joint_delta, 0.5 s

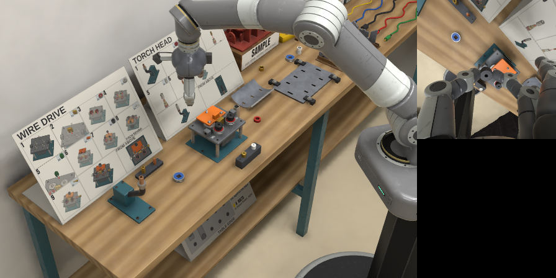R joints 12 40 -38 81 1 77 30, 554 -390 1105, -1 -5 -100, -26 -96 5, 19, tips 0 -23 175, 30 95 177, 0 20 178, -30 102 174. Torso joints 838. Base. Camera 879 988 2221, -20 -71 -68, -96 26 0

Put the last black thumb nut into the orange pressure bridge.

R566528515539550421454485t500511497i500500500m500483494r500506495 B500500500
